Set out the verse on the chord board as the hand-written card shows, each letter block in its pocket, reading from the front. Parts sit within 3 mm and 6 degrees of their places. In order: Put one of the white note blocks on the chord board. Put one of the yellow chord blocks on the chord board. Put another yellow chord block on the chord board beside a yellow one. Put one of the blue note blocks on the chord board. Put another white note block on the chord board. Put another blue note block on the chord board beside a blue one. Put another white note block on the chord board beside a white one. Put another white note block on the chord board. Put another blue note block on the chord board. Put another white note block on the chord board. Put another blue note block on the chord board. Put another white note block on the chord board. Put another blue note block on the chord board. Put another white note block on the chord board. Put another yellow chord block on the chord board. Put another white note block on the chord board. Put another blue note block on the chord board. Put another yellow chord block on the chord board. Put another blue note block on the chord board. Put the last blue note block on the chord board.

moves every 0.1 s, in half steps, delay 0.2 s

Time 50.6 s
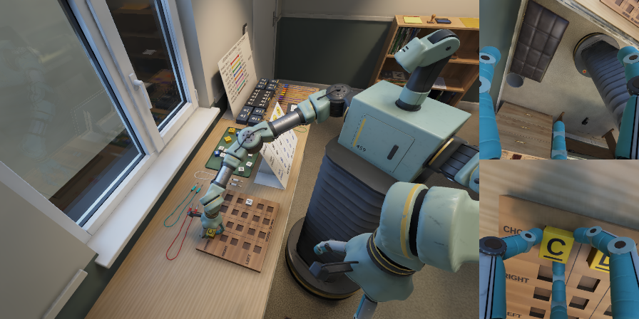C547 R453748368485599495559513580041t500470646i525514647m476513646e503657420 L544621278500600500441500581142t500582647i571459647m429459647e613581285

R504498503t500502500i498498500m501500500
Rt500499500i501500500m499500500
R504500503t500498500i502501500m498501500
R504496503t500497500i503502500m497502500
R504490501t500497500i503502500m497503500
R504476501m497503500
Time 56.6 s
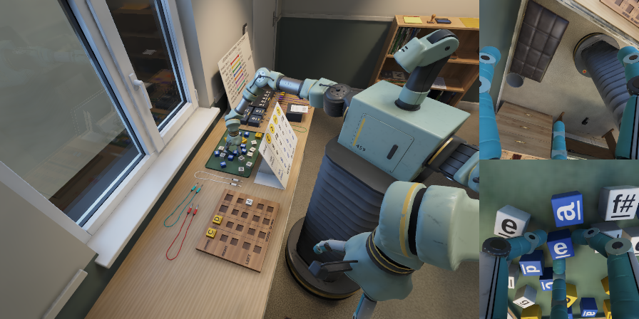C547 R479752498500600500446500584034t500475647i522513647m478513647e525639507 L544621279500600500441500581142t500582647i571459647m429459647e612582285

R504478499t500505497i493495496m508495496
R501456496
R501434480500506500500t500506498i494496498m506496497
R504426453500514500500i494497498
R506440410500532500500
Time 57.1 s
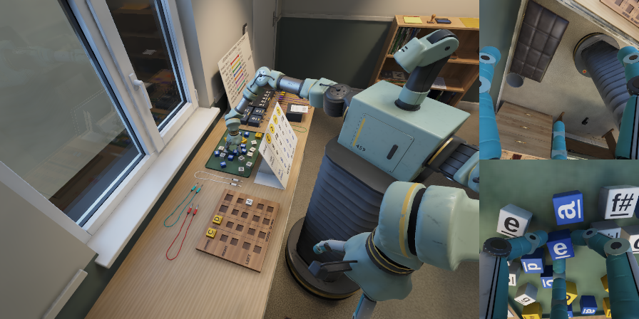C547 R479749498500600500446500584032t500475646i521512646m480512647e526638508 L544621279500600500441500581142t500582647i571459647m429459647e612582285

R508460374500548500500
R508480348500560498500
R507492338500564498500
R509496335500566500500
R513498335500566500500
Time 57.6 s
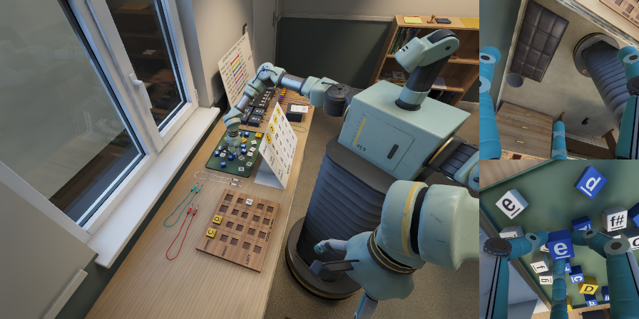C547 R480739478500600500468500595032t500476646i521512646m480512646e526635508 L545621279500600500441500581142t500582647i571459647m429459647e612582285

R519496338500566500500
R527496339498568500500
R542496341498568500500i494495498
R556496345500568500500
R573496351500568500500
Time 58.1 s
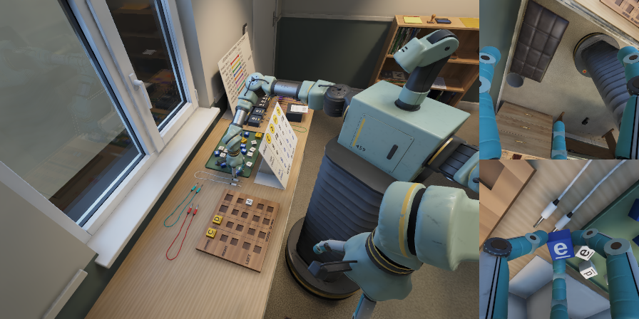C547 R482739443500600500516500599032t500476646i521512646m480512646e513639492 L544621279500600500441500581142t500582647i571459647m429459647e612582285

R582496358500568500500e461532400
R591498361498568500500e466534396
R591498365498566500500e471538387
R591498367500564500500e476542382
R588500373500560498500e484544381
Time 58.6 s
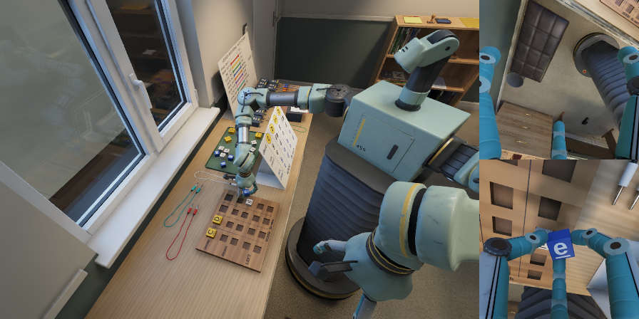C547 R496739411500600500562500579032t500476646i521512647m480512646e503646472 L544621278500600500441500581142t500582647i571459647m429459647e612581285

R578508389500552498500
R565516409500542500500
R542526440500526500500
R526530466
R511524489498504500500
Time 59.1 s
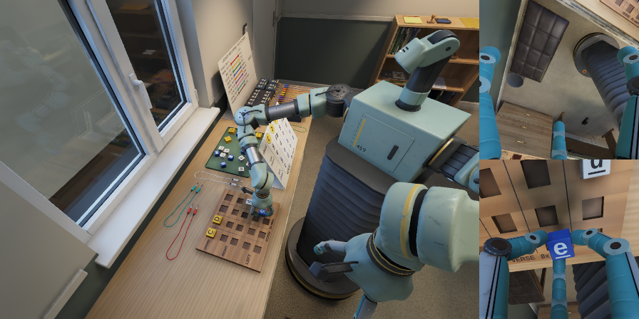C547 R513740384501600500588500547032t500476646i521512647m480512646e500655449 L544621278500600500441500581142t500582647i571459647m429459647e612582285

hold
hold
R502498502500500500500
hold
Ri494495497m505495498
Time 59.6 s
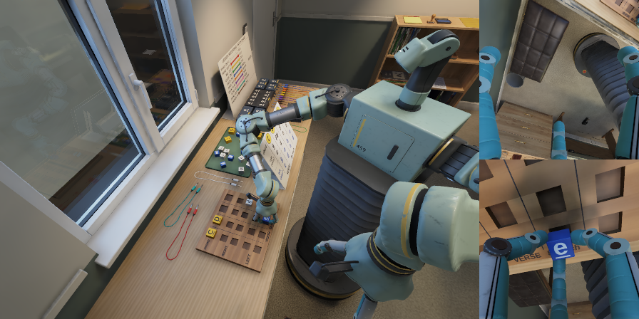C547 R516745380500600499591500542032t500476646i521512647m480512646e501660444 L545621278500600500441500581142t500582647i571459647m429459647e613581285

R502500502503498504500
R502504502505496505500
R502506502505494505500
R502506502504496501500
R502506502
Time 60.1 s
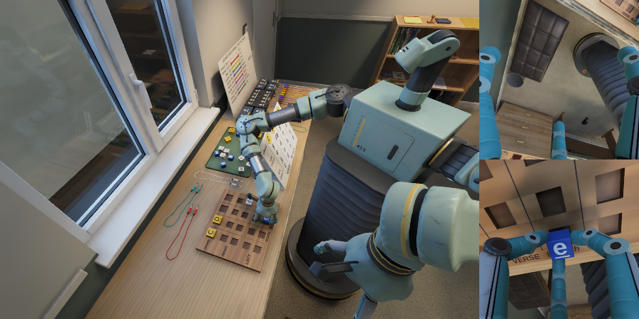C547 R516745380499600501590501543032t500475646i521512646m479511646e501660443 L545621278500600500441500581142t500582647i571459647m429459647e613582285

R502508502
R502510502
R500508502
R502504502
hold
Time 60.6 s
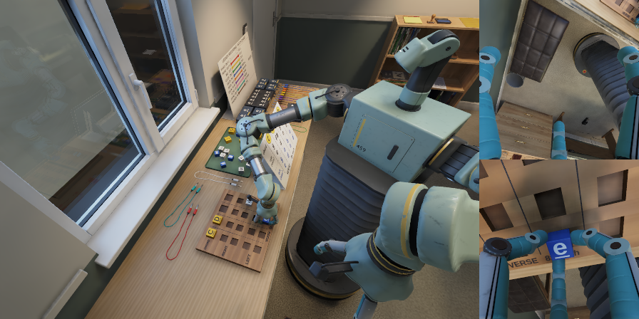C547 R516748380498600502590500544032t500475646i521512646m479511646e501661441 L545621278500600500441500581142t500582647i571459647m429459647e613582285

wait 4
R500498502
hold
hold
R502500502t500503499i497497499m503498499
Rt500501500i499500500m501500500
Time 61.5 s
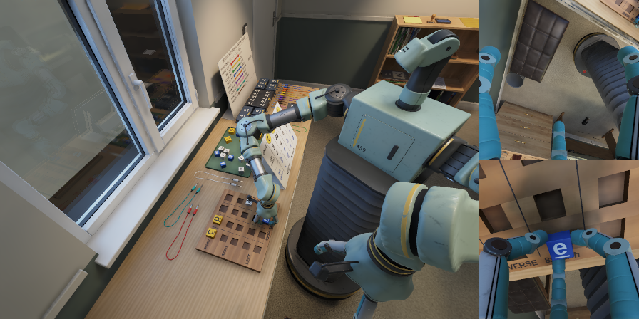C547 R516748380498600502590500544032t500475646i521512646m479511646e502661441 L545621278500600500441500581142t500582647i571459647m429459647e613582285

R502502502t500498500i501501500m499501500
Rt500497500i503501500m497501500
R502496502t500496500i504502500m496502500
R502490502
R502476502
R499462506m498501500
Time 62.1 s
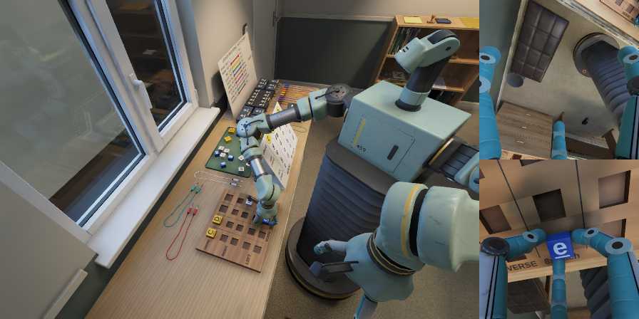C547 R516749380498600502590500544037t500472647i523513647m477512646e502661442 L545621278500600500441500581142t500582647i571459647m429459647e613582285

R487450526i501501500m499501500
R471448552
R453460589500502500500
R439474615
R431488632498504500500
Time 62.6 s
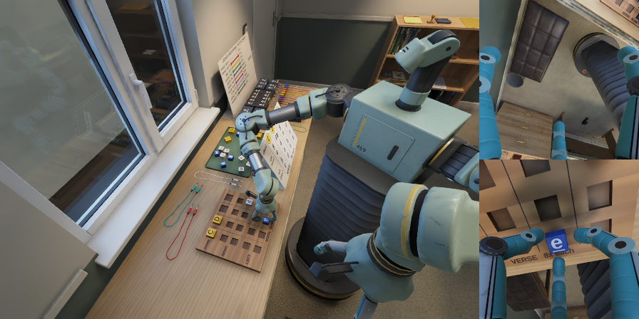C547 R514742384498600502590501544043t500470647i526515647m474514647e500656446 L545621278500600500441500581142t500582647i571459647m429459647e613582285

R426494639
R426498641
R428498641500502498500e537466610
R432498642e539466598
R434498644500504500500e542468589
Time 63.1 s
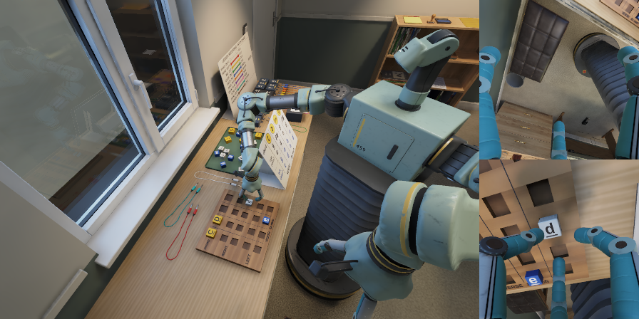C547 R499739411498600501591501542043t500470647i526515647m474514647e504649474 L544621279500600500441500581142t500582647i571459647m429459647e613582285

R445498646e545468585
R457496651500502500500
R476496654500502500500
R490496657
R506498653500504500500
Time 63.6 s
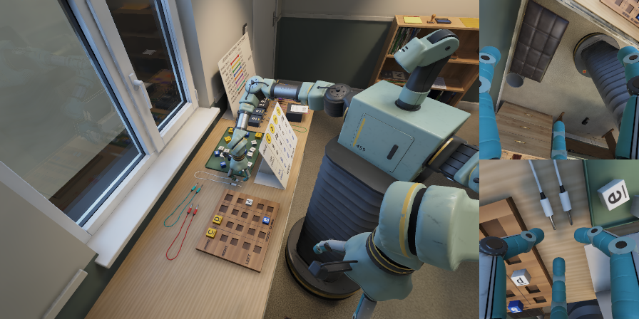C547 R486739443499600501591500541043t500470647i526515647m474515647e515642495 L544621279500600500441500581142t500582647i571459647m429459647e612582285

R515498645
R519502627
R518506607
R514512577498500500500
R511516551
